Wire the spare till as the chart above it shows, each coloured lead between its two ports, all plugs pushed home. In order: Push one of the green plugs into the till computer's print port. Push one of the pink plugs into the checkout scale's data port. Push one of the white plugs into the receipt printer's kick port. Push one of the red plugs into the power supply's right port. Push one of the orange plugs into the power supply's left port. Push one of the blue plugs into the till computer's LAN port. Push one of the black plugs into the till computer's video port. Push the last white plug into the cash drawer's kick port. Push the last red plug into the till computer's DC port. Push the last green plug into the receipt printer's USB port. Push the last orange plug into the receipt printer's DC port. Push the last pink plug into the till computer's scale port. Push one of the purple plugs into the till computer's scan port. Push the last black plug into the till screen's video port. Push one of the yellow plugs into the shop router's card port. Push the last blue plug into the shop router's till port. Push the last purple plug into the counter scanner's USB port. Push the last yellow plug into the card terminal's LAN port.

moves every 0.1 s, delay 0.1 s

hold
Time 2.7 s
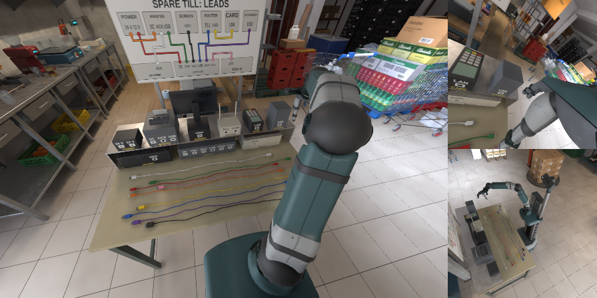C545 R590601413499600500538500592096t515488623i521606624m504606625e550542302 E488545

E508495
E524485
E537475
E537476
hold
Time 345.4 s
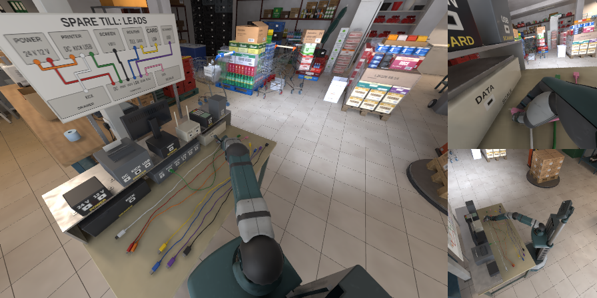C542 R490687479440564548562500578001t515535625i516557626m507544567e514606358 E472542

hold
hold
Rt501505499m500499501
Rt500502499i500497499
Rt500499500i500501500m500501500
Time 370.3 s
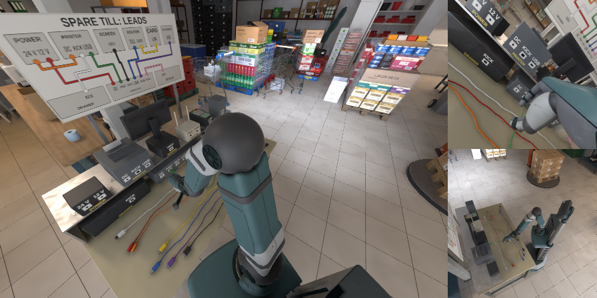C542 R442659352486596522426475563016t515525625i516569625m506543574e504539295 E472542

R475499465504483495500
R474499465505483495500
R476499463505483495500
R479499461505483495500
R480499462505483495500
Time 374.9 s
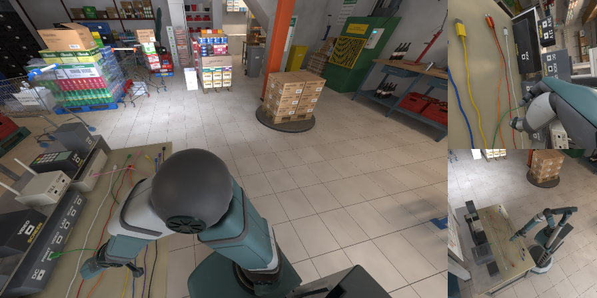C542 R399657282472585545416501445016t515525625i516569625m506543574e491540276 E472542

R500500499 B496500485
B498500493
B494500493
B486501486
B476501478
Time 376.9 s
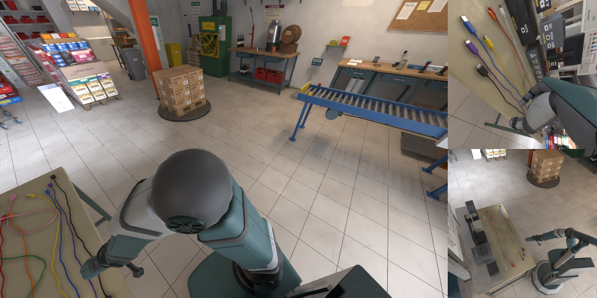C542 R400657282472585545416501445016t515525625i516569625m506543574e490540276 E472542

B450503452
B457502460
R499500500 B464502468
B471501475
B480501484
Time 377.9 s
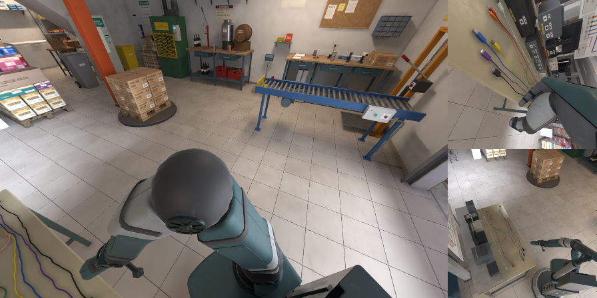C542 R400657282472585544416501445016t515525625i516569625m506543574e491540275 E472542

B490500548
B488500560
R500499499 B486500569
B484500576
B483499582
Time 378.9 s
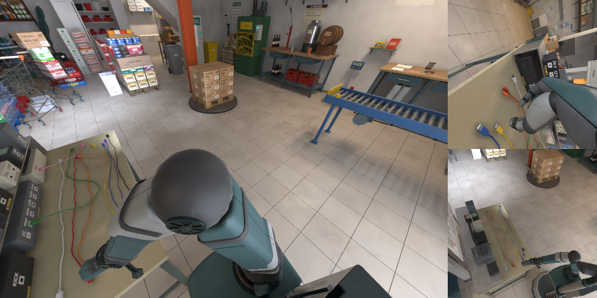C542 R399657282472585544417501445016t515525625i516569625m506543574e491540275 E472542

B488500557
R500500501 B491500545
R500500501 B493500532
B496500518
R500500501
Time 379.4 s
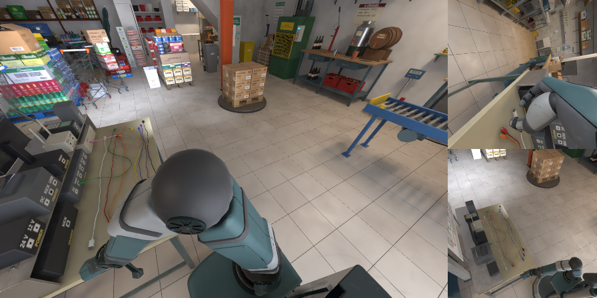C542 R399657282472585544417501445016t515525625i516569625m506543574e491540276 E472542

hold
R500500501
hold
hold
hold
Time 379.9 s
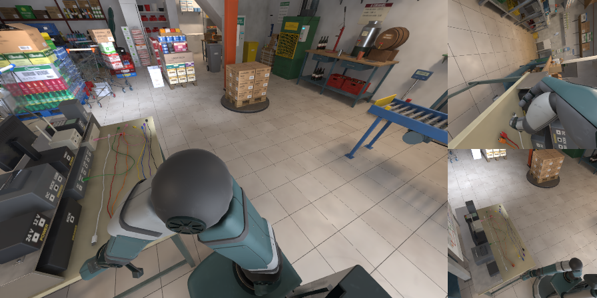C542 R399657282472585544416501445016t515525625i516569625m506543574e491540276 E472542

R491502507500501500500 B500500500
R480504515501502500500
R471505522501504500500
R466506526501504500500
R464506528501504501500
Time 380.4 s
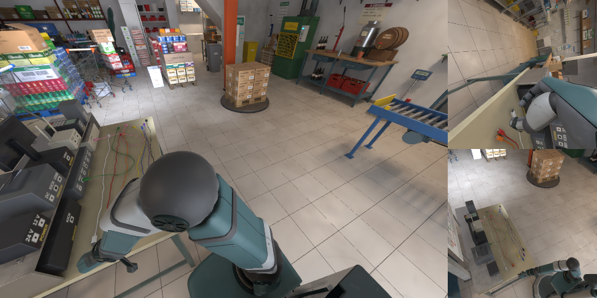C542 R392658287474585546415502448016t515525625i516569625m506543574e485543277 E472542

R462507529501504501500
R461507530500505501500
R462506529500504501500
R467505526500503501500
R473504522500503501500
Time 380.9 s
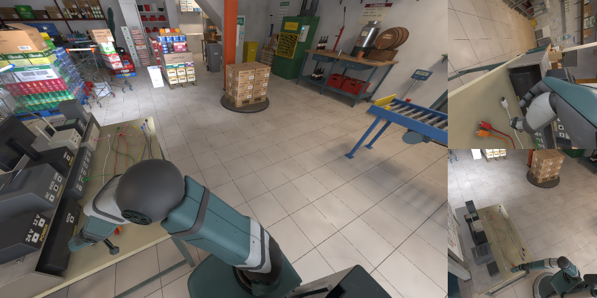C542 R372662303477584549411502455016t515525625i516569625m506543574e471553283 E472542

R479503517500502501500
R484503513500501501500
R491501507500501501500
R497500503
hold
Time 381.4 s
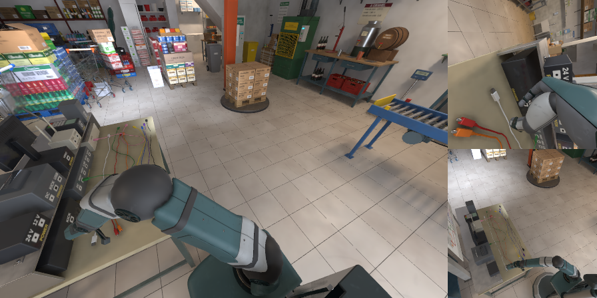C542 R362664311479584549409502458016t515525625i516569625m506543574e464560286 E472542

hold
hold
R495510496
R490520491499499500500
R485529488499499500500
R484533487498499501500
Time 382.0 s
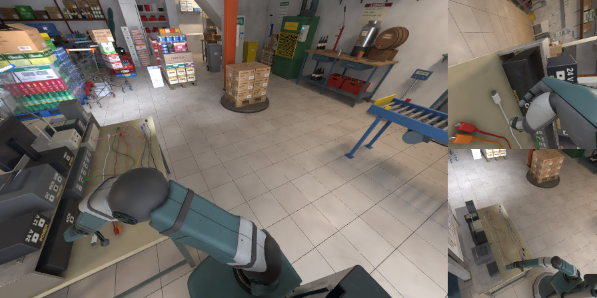C542 R360668309478585549409501458016t515525625i516569625m506543574e461563286 E472542

R487532490
R491527495
R494521499
R497517501
R499513502
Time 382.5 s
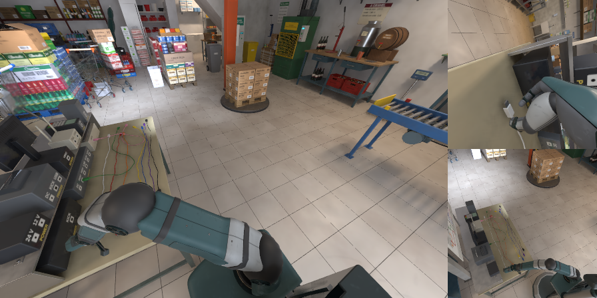C542 R354683306477585547410500457016t515525625i516569625m506543574e452575286 E472542

R499510503
R499505502
hold
hold
hold
hold
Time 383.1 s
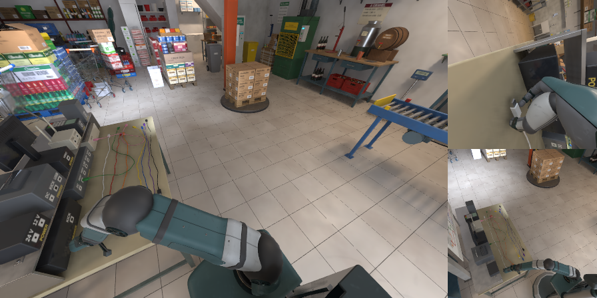C542 R353688307477585547410500457016t515525625i516569625m506543574e450578287 E472542

Rt500506500i500496501
Ri500496500
Rt500506500i500495500
Rt500505500i500494500
Rt500505500i500495500
Rt500505500i500495500
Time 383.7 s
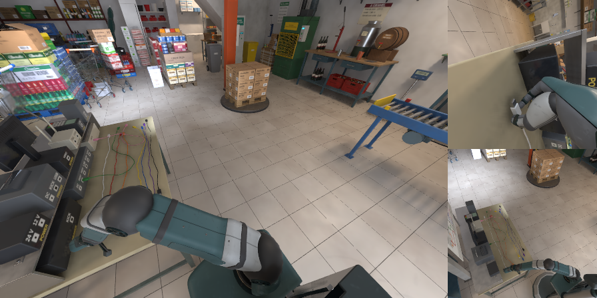C542 R353688307477585547410500457007t515531625i516563626m506543574e450578287 E472542

Rt500505500i500494500
Rt500502499i500497499
Rt501506498i501494498m500500499
Rt501509496i502491496m500500497
R500500501497502498500t501506498i501495498
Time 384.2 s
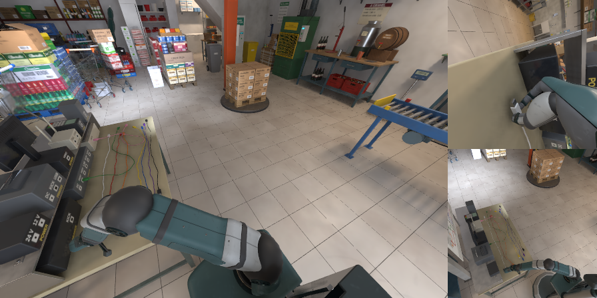C542 R353688307477585547410500457003t515534625i516560626m506544574e450578287 E472542

R498499503493507496500m500500497
R497499504489511496500m500500497
R497499504488513496500m500500497
R497499504488513497500
R497500504489513497500m500500497
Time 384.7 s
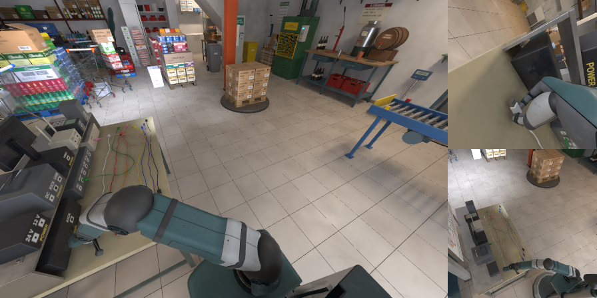C542 R352688308490593536404500473003t515534624i516560625m506544569e450579288 E472542

R498500504489514498500
R498500504489514498500
R498500505489514499500i501494499
R498501505489514500500i501495499
R499501504489515500500t501506499
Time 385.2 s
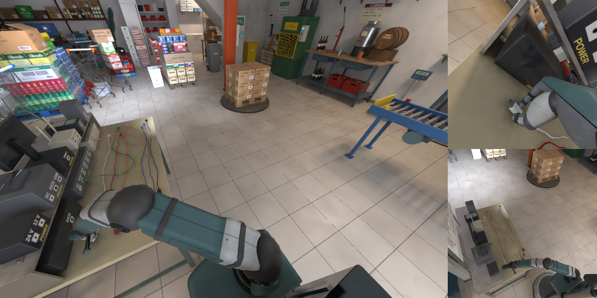C542 R351687309500599517400500498003t515534624i516560625m506544566e449581290 E472542

R499501504489515501500t501508498i501494498m500501499
R499501504490514501500t501509498i501492498m500501498
R499501504490514502500t501510497i500491497
R500501504490515503500t502511497i501490497m500500498
R500501505490515503500t502512496i502489496m500500498
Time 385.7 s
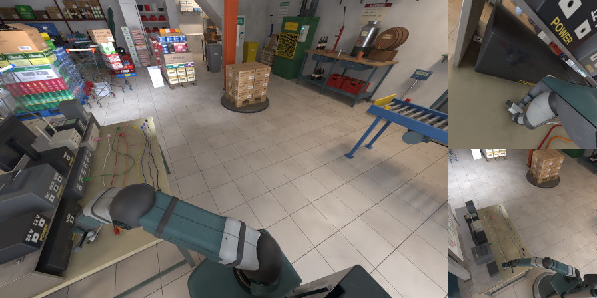C542 R351688310499600498403500525003t515534624i516559625m506545565e449582292 E472542

R500501505490514503500i502489496
R500501504490514504500
R500501503490514505500
R501502503491514505500
R501502504491514506500
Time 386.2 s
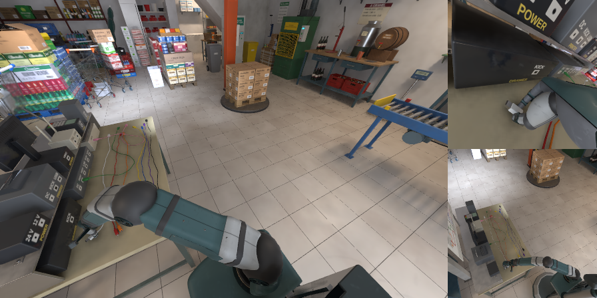C542 R350687311489598481413500550002t515534624i516559625m506545563e449582293 E472542

R501502504491514507500
R501502503491513507500
R501502503491513508500
R501502503491513509500
R501503503491512510500
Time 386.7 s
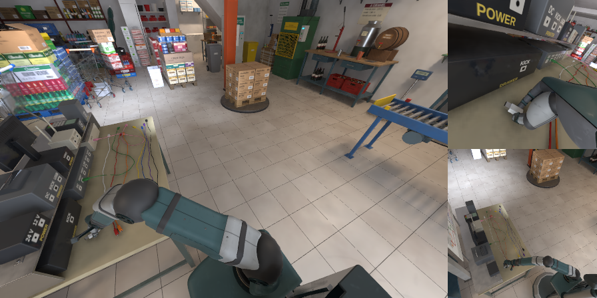C542 R350688313471591470428500570002t515535624i516559625m506545563e450581294 E472542

R501503503491512510500
R501504503491511511500
R501504503491510512500
R501504503491510513500
R500505503492509513500
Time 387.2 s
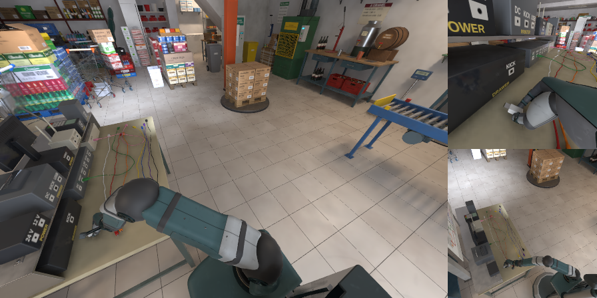C542 R350688314447577464444500583002t516535624i516559625m506545563e450582295 E472542

R500505503492508514500
R501505503492507514500
R500505503492507515500
R500505503493506516500
R500505503493505516500
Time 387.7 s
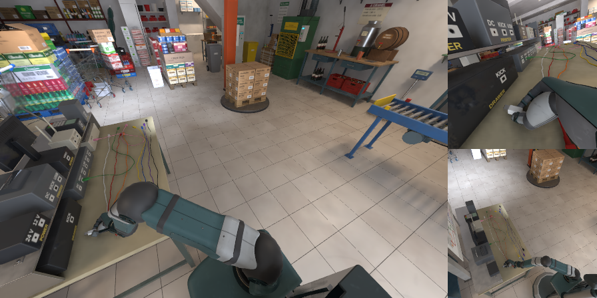C542 R349689316424554463457500590002t517534624i516559625m506545563e448587296 E472542

R500504503494504512500
R500502502497502506500
hold
hold
Rt499512497
Rt499514495i502487495
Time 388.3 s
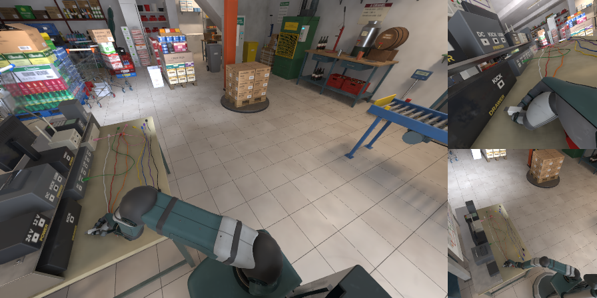C542 R348689316416541464461501592003t517534624i516559625m506545563e446593297 E472542

Rt500522492i503480492
Rt501524490i504478490
Rt501524490
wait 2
Rm499498503
hold
Rm499498503
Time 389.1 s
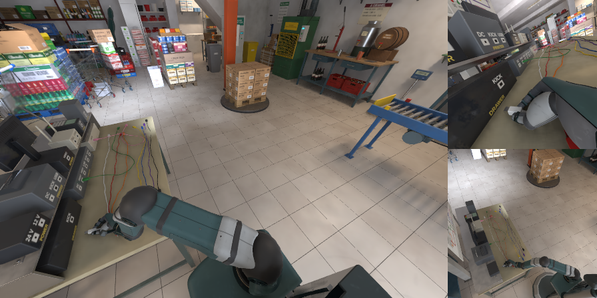C542 R348689316416541464461501592001t516535624i516559625m506544563e446593297 E472542

Rm500498503
Rm500498503
Rm500498503
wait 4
R500494500
R500487500
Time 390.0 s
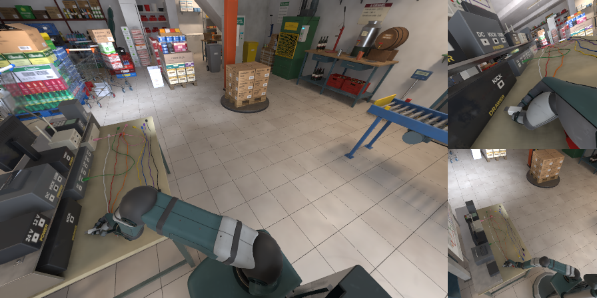C542 R348689316416541464461501592000t516535624i516559625m506540569e446593297 E472542

R500478500
R501472501
R504465507501501499500
R508460516502502498500
R513461527503503495500
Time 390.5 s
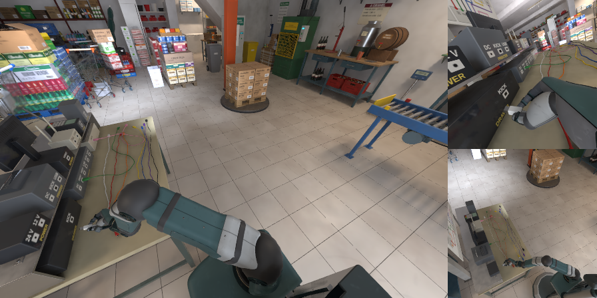C542 R349677318416541465461500592000t516535624i516559625m506540569e450583297 E472542

R516467534504504494500
R517471540505504493500
R515474543504504492500
R508472543503504493500
R498470542503504495500
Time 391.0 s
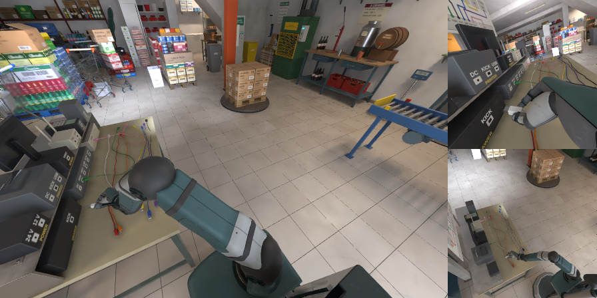C542 R357660336419553474468498595000t516535624i516559625m506540569e462567301 E472542

R485470539502503496500
R474471534
R464475525
R459480517
R461489506499499500500
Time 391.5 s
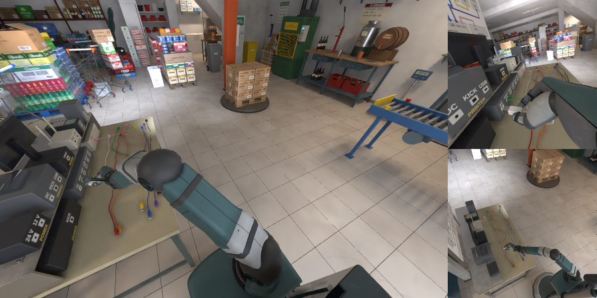C542 R347645354421558479472497596000t516535624i516559625m506540569e463568305 E472542

R467498497499498501500
R474502493
R481503493500498501500
R486503494
R490502495
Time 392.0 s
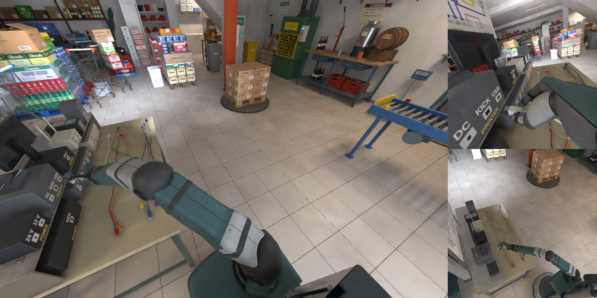C542 R331643354422558476469498595000t516535624i516559625m506540569e456579306 E472542

R494502497499500500500
R498500499
hold
hold
hold
R493499497502497495500
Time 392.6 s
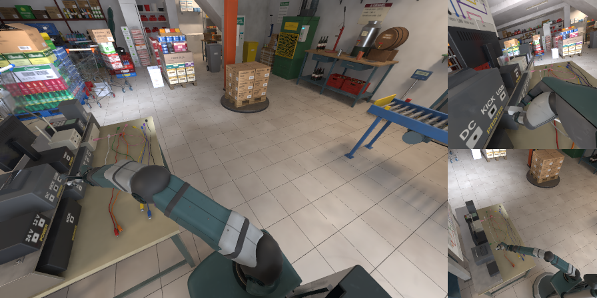C542 R328644352422557474468499595000t516535624i516559625m506540569e454582306 E472542

R486499494504494490500
R484500493503495492500
R487500495501497497500
R491499497
R495499499
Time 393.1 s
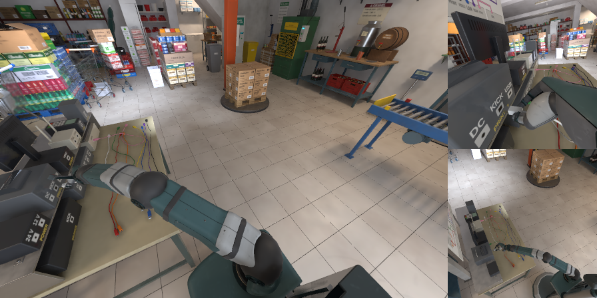C542 R323644350430566472462499593000t516535624i516559625m506540569e451589306 E472542

R497500501
R498500501
R498500500
R497500499
R498501499
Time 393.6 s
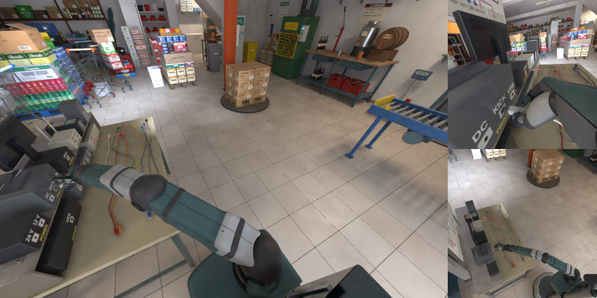C542 R320644350430566472462499592000t516535624i516559625m506540569e450592306 E472542

R500503498
R501503497
R501501496
R502498497
R501496497
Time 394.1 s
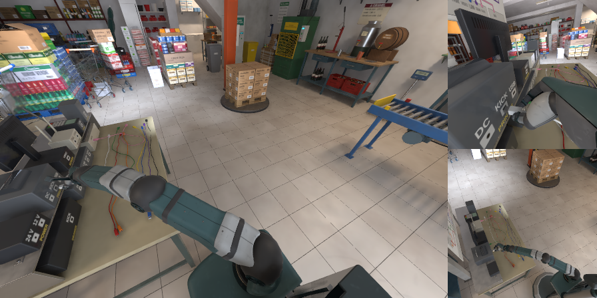C542 R320645349430565471461499592000t515536624i516559625m506540569e449592305 E472542

R500495499500500499500
R499495501
R498497503500500500500
R498499503
R498501503
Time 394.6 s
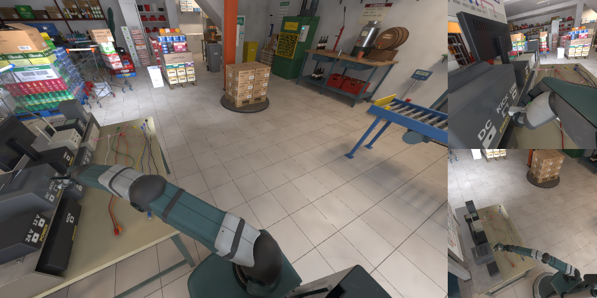C542 R320643349431566471461500592000t515536624i516559625m506540569e449591305 E472542

R499503502
R500503500
R501501498
R500500496
R499500497
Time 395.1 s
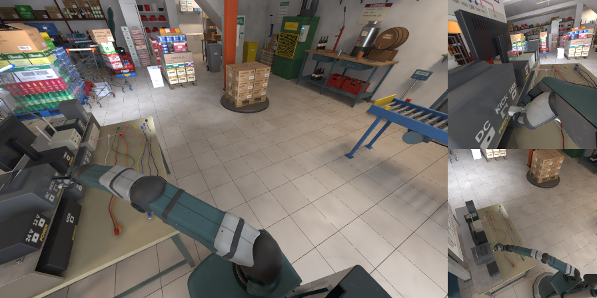C542 R320644349430566471461499592000t515536624i516559625m506540569e449592305 E472542

R498500498
hold
hold
hold
R495500493499500500500
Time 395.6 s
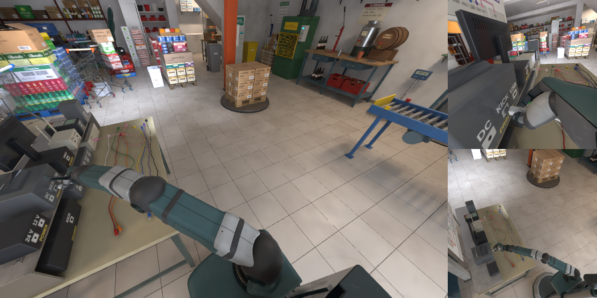C542 R319644349430566471461500592000t515536624i516560625m506540569e449593305 E472542

R491501489498499500500
R490501487
R490500486
R491501485500498501500
R490503485
